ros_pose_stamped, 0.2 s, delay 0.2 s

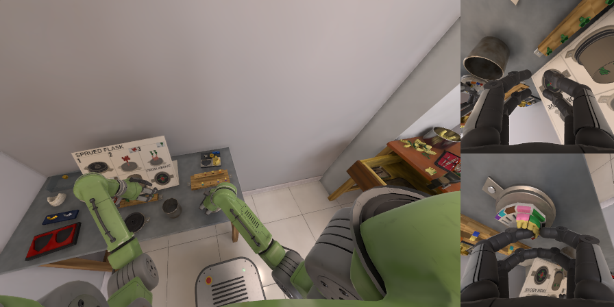R 428 22 40, 36 31 -88, -74 67 -7, 8, tips 19 -13 129, 18 11 130, -18 5 129, -18 -6 129. L 510 274 121, 32 -32 -89, 76 65 4, 19, tips 18 18 146, 18 -17 146, -18 -18 146, -18 18 146. Base. Camera 105 -17 783, 62 -15 -77, -23 -97 0
right_pose: {position: {x: 0.4278, y: 0.0223, z: 0.0403}, orientation: {x: -0.403, y: 0.883, z: 0.067, w: 0.232}}
right_gripper: {position: 0.0079}
right_thumb: {thumb_x: 0.0187, thumb_y: -0.0125, thumb_z: 0.1292}
right_index: {index_x: 0.0184, index_y: 0.0114, index_z: 0.1298}
right_middle: {middle_x: -0.0184, middle_y: 0.0053, middle_z: 0.1292}
right_ring: {ring_x: -0.0184, ring_y: -0.0057, ring_z: 0.1288}
left_pose: {position: {x: 0.5098, y: 0.2741, z: 0.1215}, orientation: {x: 0.411, y: 0.881, z: -0.080, w: 0.220}}
left_gripper: {position: 0.0193}
left_thumb: {thumb_x: 0.0184, thumb_y: 0.0179, thumb_z: 0.1465}
left_index: {index_x: 0.0184, index_y: -0.0174, index_z: 0.1462}
left_middle: {middle_x: -0.0184, middle_y: -0.0175, middle_z: 0.1462}
left_ring: {ring_x: -0.0184, ring_y: 0.0175, ring_z: 0.1462}
base: {forward: 0.0000, left: 0.0000, turn_left: 0.000}

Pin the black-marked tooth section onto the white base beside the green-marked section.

right_pose: {position: {x: 0.4285, y: 0.0226, z: 0.0486}, orientation: {x: -0.403, y: 0.883, z: 0.070, w: 0.233}}
right_gripper: {position: 0.0151}
right_thumb: {thumb_x: 0.0187, thumb_y: -0.0171, thumb_z: 0.1288}
right_index: {index_x: 0.0184, index_y: 0.0157, index_z: 0.1298}
right_middle: {middle_x: -0.0184, middle_y: 0.0111, middle_z: 0.1294}
right_ring: {ring_x: -0.0184, ring_y: -0.0120, ring_z: 0.1289}
left_pose: {position: {x: 0.5114, y: 0.2745, z: 0.1209}, orientation: {x: 0.411, y: 0.881, z: -0.080, w: 0.220}}
left_gripper: {position: 0.0195}
left_thumb: {thumb_x: 0.0184, thumb_y: 0.0178, thumb_z: 0.1464}
left_index: {index_x: 0.0184, index_y: -0.0177, index_z: 0.1463}
left_middle: {middle_x: -0.0184, middle_y: -0.0179, middle_z: 0.1463}
left_ring: {ring_x: -0.0184, ring_y: 0.0179, ring_z: 0.1463}
